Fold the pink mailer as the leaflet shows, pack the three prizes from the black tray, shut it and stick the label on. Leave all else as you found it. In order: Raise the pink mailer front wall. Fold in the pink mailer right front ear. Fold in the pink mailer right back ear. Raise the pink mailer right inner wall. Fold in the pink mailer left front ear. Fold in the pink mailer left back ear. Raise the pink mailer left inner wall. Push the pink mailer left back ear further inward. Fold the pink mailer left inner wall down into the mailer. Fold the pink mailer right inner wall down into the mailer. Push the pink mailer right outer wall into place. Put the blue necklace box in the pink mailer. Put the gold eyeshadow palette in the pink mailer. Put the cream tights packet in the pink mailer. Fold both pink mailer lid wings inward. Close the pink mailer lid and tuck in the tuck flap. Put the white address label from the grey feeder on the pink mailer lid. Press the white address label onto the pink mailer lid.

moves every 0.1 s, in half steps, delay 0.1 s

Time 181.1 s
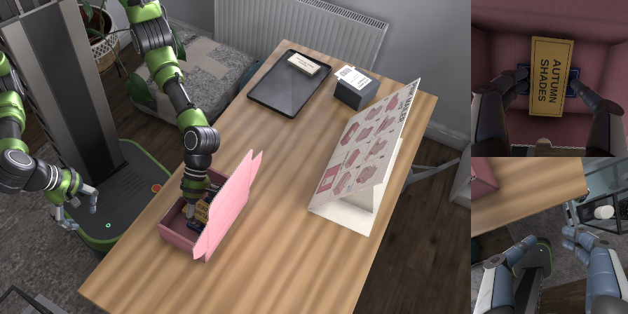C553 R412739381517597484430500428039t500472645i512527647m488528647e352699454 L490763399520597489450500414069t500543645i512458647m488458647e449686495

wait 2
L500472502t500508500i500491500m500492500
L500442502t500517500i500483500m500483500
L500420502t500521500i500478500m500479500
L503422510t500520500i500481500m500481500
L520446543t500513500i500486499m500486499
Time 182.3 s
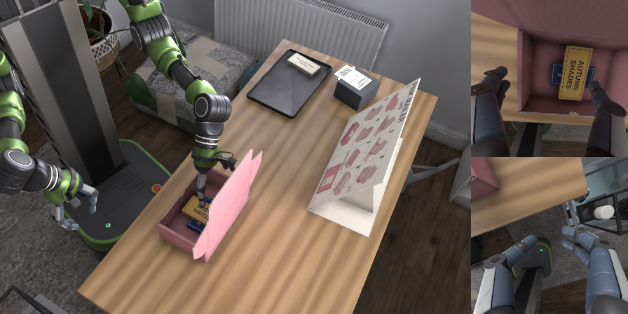C553 R412739381517597484430500428039t500472645i512527647m488528647e352699454 L498748416520597488451500413126t500573646i512428646m488429646e446693509

L558502619497470496500
L558502619497468496500
L558502619497466496500
L558502621499466496500
L558500619500464498500
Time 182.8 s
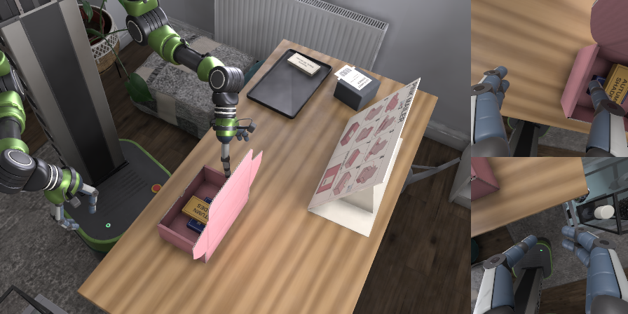C553 R412739381517597484430500428039t500472645i512527647m488528647e352699454 L512748442524596490471498404126t500573646i512428646m488428646e440698524

L560500619500464498500
L560502619500464500500
L560502619502464500500
L558502619502462500500
L558500619502462498500
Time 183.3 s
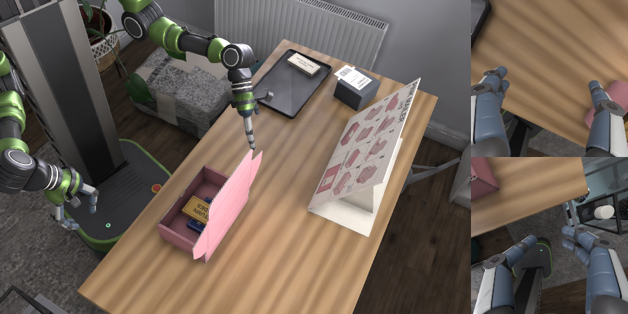C553 R412739381517597484430500428039t500472645i512527647m488528647e352699454 L525748469526596497498497400126t500573646i512428646m488428646e436699532

L558500619502462498500
L558500619500462500500
L560500619500462500500
L560502619502464500500
L560502619502464500500
